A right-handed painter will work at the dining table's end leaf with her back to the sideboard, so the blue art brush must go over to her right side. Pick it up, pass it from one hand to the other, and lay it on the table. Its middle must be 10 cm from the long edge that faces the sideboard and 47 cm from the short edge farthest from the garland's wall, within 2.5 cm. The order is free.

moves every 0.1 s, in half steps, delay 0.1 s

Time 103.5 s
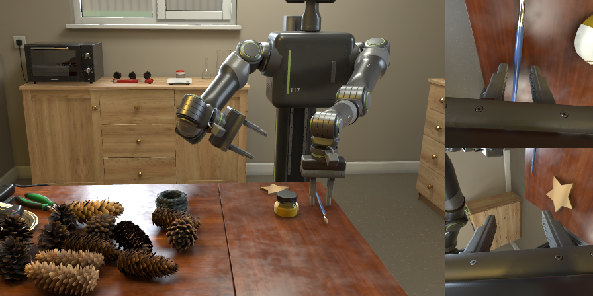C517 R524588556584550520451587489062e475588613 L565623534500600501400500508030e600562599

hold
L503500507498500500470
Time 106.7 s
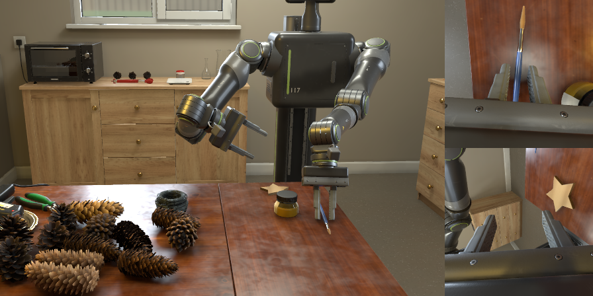C517 R524588557584550520451587489062e475588613 L563623512497590457400500507024e599566600

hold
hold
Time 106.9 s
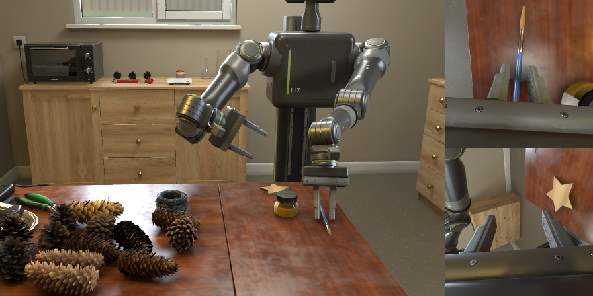C517 R524588557584550520451587489062e475588613 L563623512497590457400500507024e599565600

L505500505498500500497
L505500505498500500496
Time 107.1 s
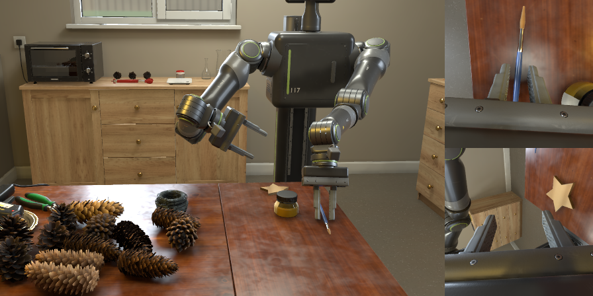C517 R524588556584550520451587489062e475588613 L563623512497590456400500507024e600566600

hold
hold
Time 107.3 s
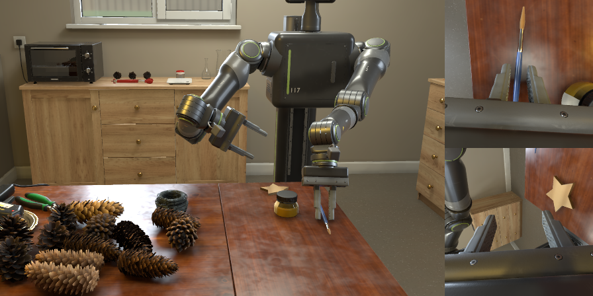C517 R524588556584550520451587489062e475588613 L563623512497590456400500507021e600566601

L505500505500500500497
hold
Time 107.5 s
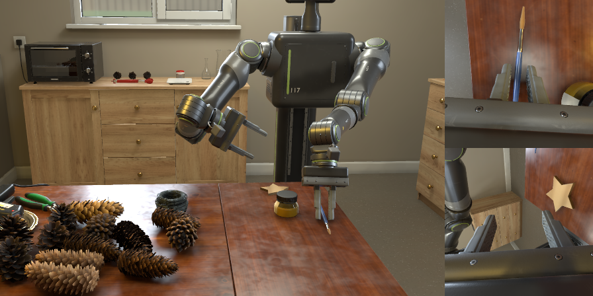C517 R524588556584550520451587489062e475588613 L563623512497590456400500507018e600566600

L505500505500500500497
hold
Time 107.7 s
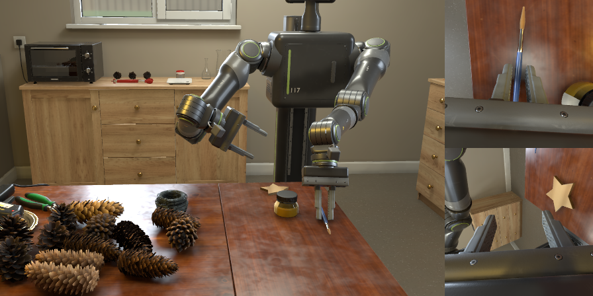C517 R524588556584550520451587489062e475588613 L563623512497590456400500507016e600566600

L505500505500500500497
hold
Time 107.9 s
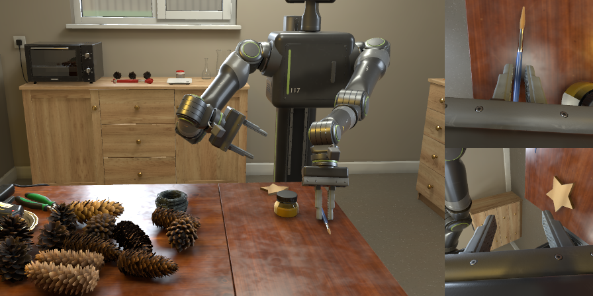C517 R524588556584550520451587489062e475588613 L563623512497590456400500507014e600566600

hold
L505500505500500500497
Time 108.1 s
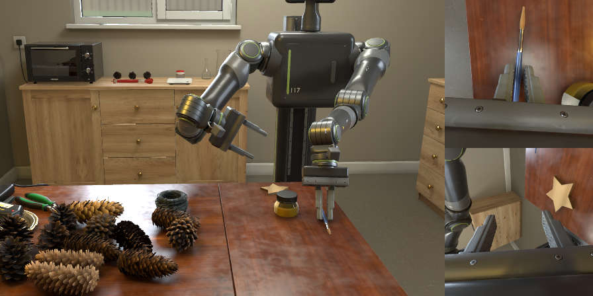C517 R524588556584550520451587489062e475588613 L563623512497590456400500507013e600566600

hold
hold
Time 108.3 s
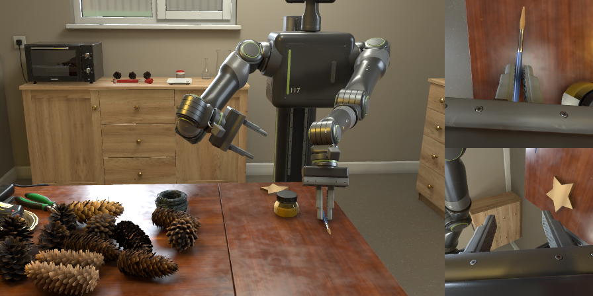C517 R524588556584550520451587489062e475588613 L563623511497590456400500507011e600566600

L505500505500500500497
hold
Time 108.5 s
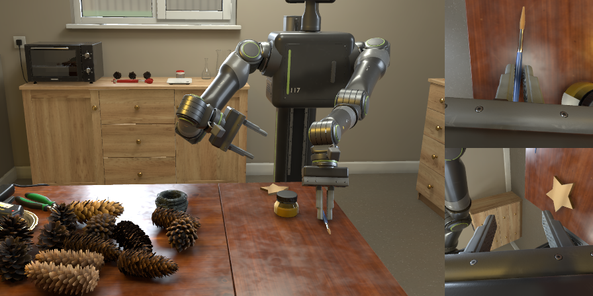C517 R524588556584550520451587489062e475588613 L563623511497590456400500507009e600566600

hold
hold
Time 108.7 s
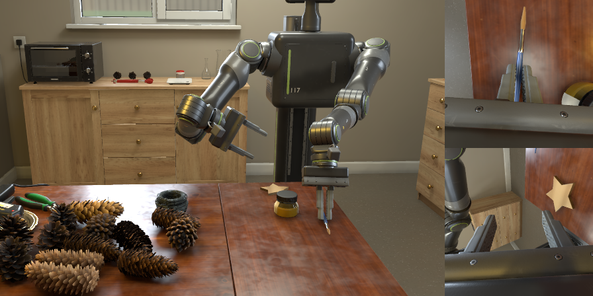C517 R524588556584550520451587489062e475588613 L563623511497590456400500507009e600566600

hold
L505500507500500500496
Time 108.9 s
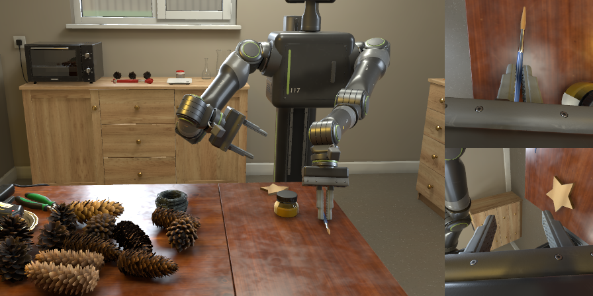C517 R524588556584550520451587489062e475588613 L563623511497590456400500507009e600566600

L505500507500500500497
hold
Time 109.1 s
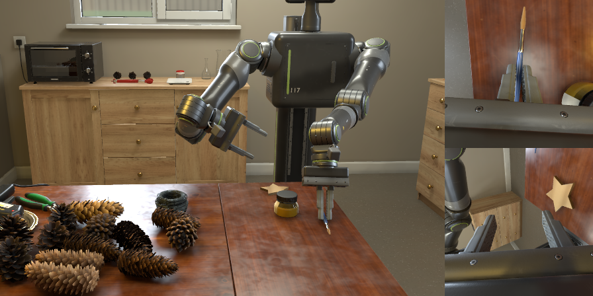C517 R524588556584550520451587489062e475588613 L563623511497590456400500507008e600566600

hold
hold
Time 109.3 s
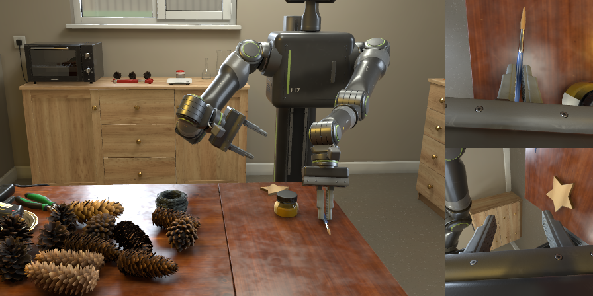C517 R524588556584550520451587489062e475588613 L563623511497590456400500507008e600566600

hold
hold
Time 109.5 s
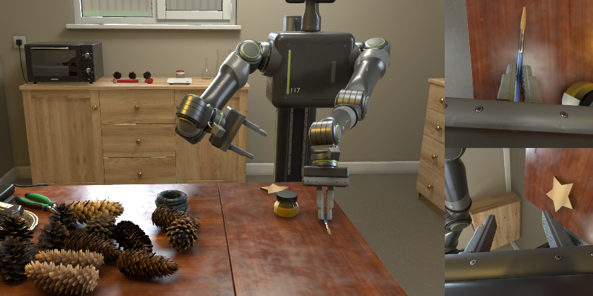C517 R524588556584550520451587489062e475588613 L563623511497590456400500507008e600566600

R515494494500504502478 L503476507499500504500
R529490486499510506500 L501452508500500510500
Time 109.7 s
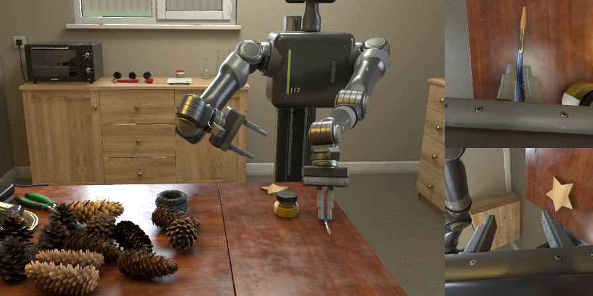C517 R525588556584550520451587489062e475588613 L563623512497590456400500507008e600566600

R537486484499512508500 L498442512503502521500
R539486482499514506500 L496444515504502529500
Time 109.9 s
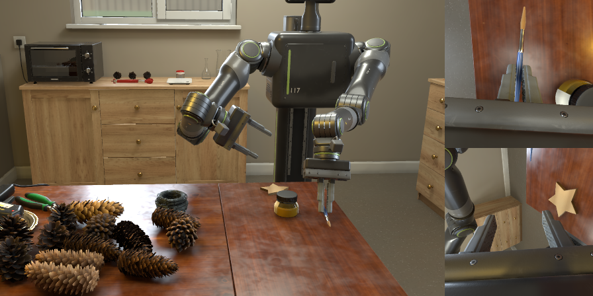C517 R529587554583553515448585491056e478588611 L563615512489590457401491507008e602572602

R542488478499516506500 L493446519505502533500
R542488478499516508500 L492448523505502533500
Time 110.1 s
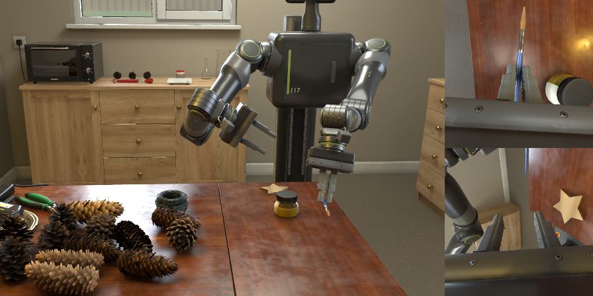C517 R534585551583555510445584494040e480589610 L562609514477588459403479508008e604575603

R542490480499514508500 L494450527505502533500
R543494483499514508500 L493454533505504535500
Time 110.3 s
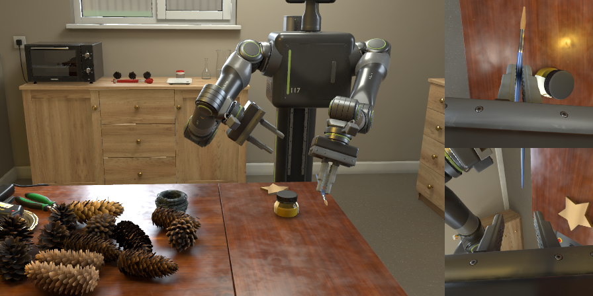C517 R538584549582558505442582497040e484589608 L561604517466585460406466508008e606579604

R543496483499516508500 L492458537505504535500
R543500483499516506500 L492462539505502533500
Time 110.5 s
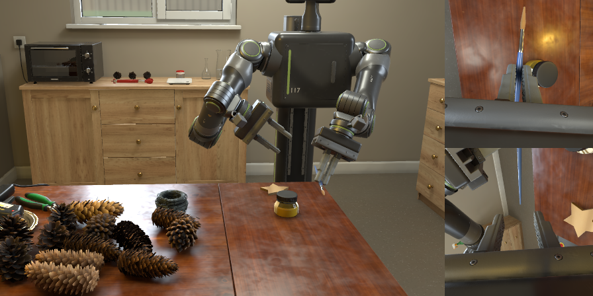C517 R543584546580560500440580501040e487590607 L560599521454580462412454509008e608583606

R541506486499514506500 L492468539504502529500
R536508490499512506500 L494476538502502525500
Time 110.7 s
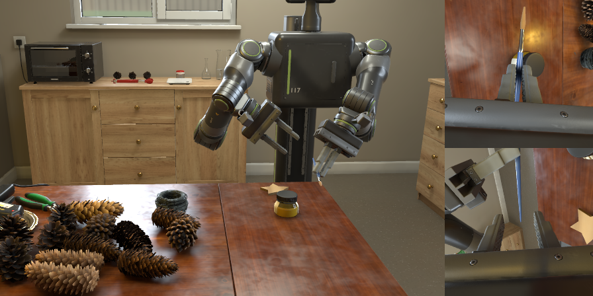C517 R547585545579561497439579503040e489591606 L559596524447576463416446509008e609585607

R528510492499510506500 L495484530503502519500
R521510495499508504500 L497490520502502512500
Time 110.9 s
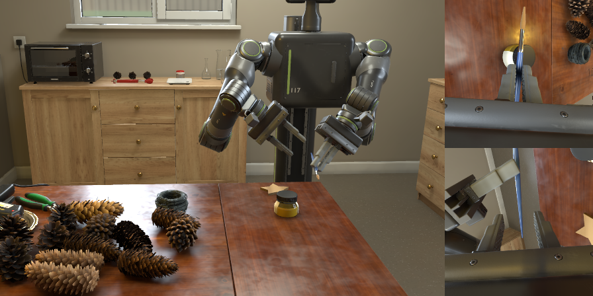C517 R551586543577564493437577506040e495593606 L558594528440571464422438509008e610589610

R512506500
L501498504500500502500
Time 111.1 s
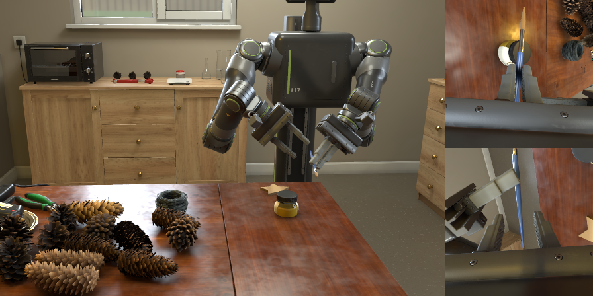C517 R552587543576564491436577507040e496594606 L558593529438570465424436509008e610590611

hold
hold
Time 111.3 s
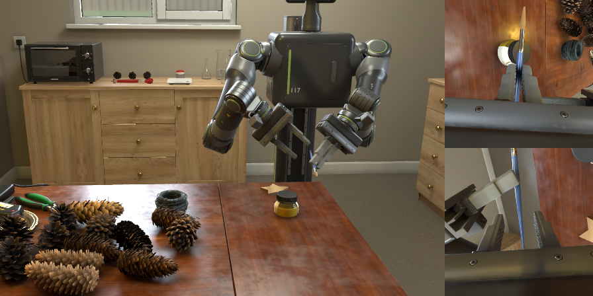C517 R552587543576564491436577507040e496594606 L558593529437570465424436509008e610590611

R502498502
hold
